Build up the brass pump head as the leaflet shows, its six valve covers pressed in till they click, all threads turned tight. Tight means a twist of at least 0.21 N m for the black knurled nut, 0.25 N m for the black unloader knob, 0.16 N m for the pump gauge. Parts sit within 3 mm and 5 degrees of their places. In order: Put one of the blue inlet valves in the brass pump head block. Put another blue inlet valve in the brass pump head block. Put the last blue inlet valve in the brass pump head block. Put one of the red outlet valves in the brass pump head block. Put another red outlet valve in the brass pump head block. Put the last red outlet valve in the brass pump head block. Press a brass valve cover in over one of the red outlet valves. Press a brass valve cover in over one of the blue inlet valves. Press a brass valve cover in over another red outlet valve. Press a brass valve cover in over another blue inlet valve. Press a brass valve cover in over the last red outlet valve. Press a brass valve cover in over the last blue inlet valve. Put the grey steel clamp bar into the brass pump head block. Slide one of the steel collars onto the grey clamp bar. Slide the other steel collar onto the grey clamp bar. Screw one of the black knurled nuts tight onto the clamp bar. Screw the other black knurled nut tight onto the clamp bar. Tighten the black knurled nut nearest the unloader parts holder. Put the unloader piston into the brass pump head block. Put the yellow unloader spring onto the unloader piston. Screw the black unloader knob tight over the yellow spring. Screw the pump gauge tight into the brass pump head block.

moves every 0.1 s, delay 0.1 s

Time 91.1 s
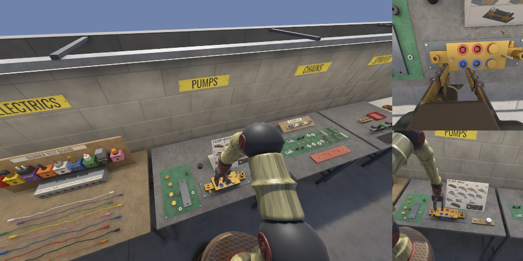C544 R537732354501600500596499528044e540569308

R447502482
R447502482
R447502482
R447502482
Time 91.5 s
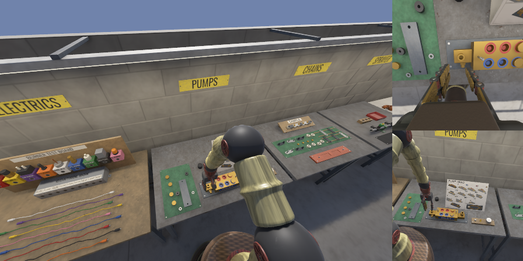C544 R515734348501600500596499528044e527569305

R447502482
R447502482
R447502481
R447502482
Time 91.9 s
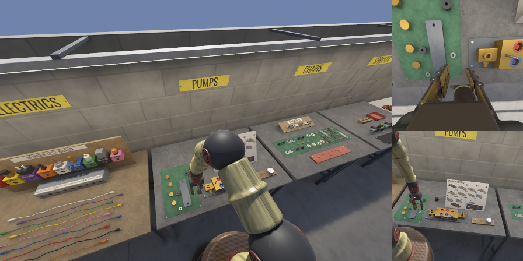C544 R494735341501600500596499528044e514571302

R447502482
R447502482
R448504482
R449509483
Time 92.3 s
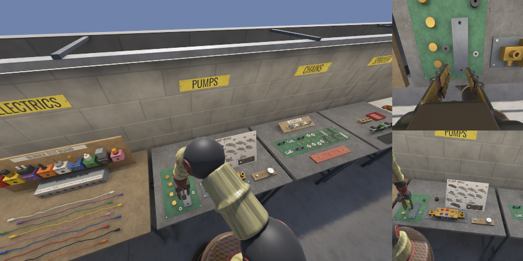C544 R473736335501600500596499528044e501573297

R454517484
R469528489
R486534494
R498529498
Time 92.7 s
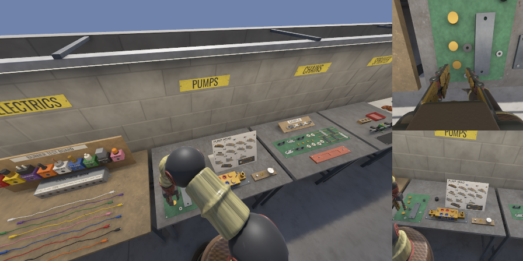C544 R460747331501600499596499528044e491583298

R501518500
R501507499
R501502498501500501500
hold
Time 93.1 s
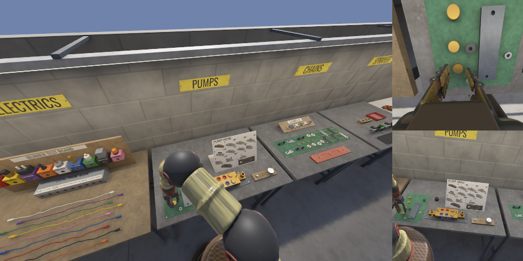C544 R459752330500600500596500528044e489587299

hold
hold
hold
hold
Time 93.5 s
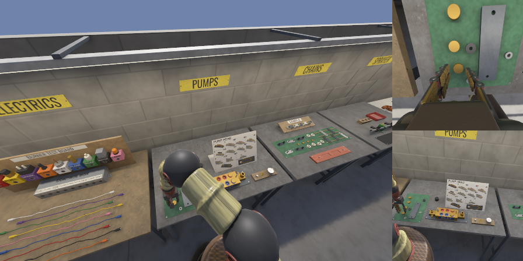C544 R459752331500600500596500528044e489587299

hold
R501498500
hold
hold
hold
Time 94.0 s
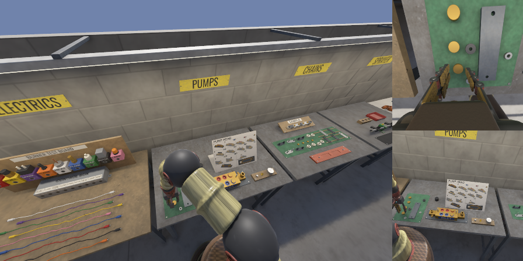C544 R459752331500600500596500528044e489587300

R502506499
R503512499
R503513498
R500507500
R501503499
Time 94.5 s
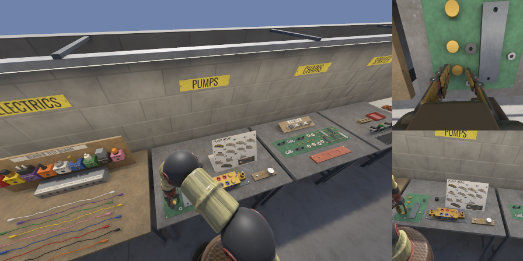C544 R460757331500600500596500528044e488591301

hold
hold
R501498499500500500460
R501498499500500500460
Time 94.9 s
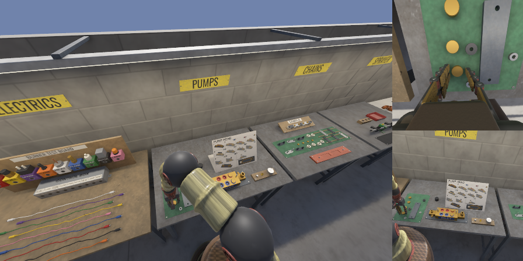C544 R460757331500600500596500528044e488591301

R500498499500500500460
hold
R501498499500500500462
hold
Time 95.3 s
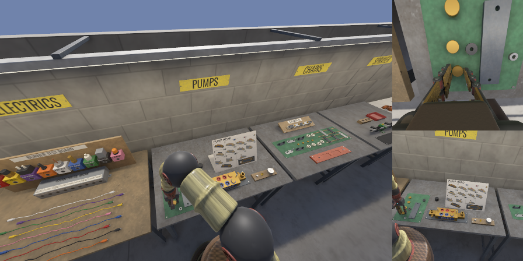C544 R460757331500600500596500528031e488591301

hold
hold
hold
hold
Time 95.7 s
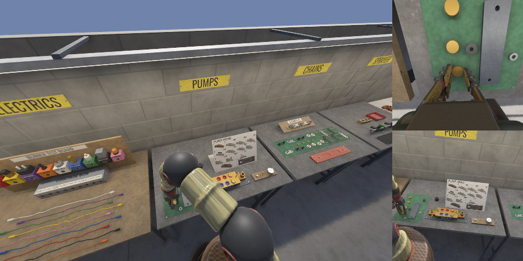C544 R460757331500600500596500528030e488591301

R504492500
R509485503
R523480510
R537479516
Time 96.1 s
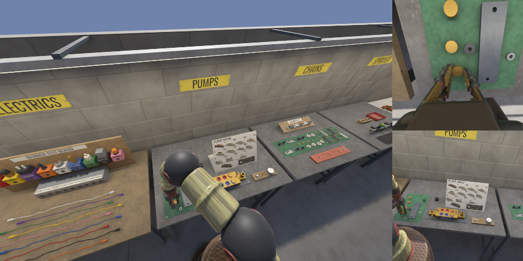C544 R462754332500600500596500528030e492587302

R546480520
R548481521
R549482521
R549482521
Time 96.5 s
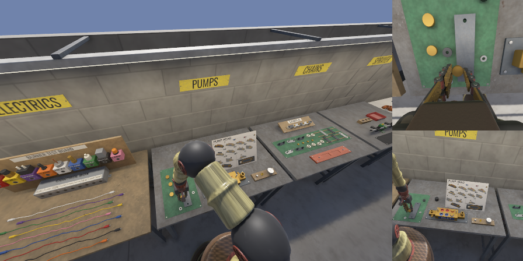C544 R480747340499600500596501528030e505580306

R549482522
R549483521
R549482522
R550482521
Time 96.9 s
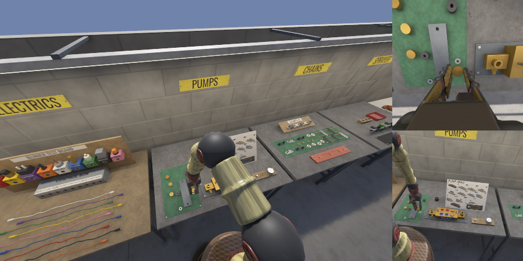C544 R499740348499600500596501528030e519575308

R550482521
R550482521
R549482522
R549482523
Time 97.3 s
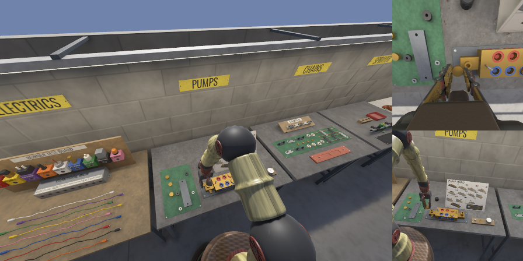C544 R519734357499600500596501528030e532571310

R549482522
R550482521
R550482522
R549486521
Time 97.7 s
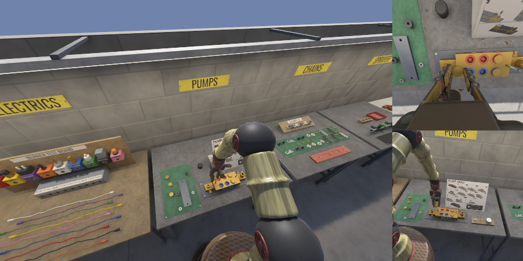C544 R538727366499600500596501528030e543569310

R544501519
R538518516
R523533509
R509536504
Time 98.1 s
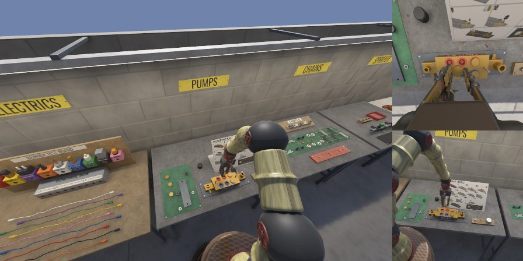C544 R554730373499600499596501528030e551575316

R501530500
R499518499
R500507499
hold
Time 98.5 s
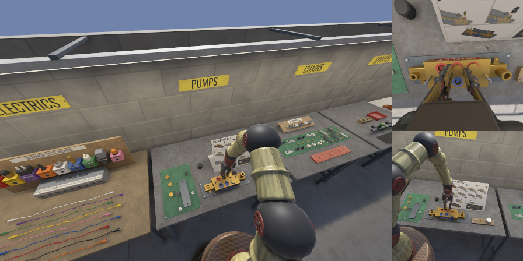C544 R555741373500600500596500528030e552581320

hold
R501498499
hold
R500499499
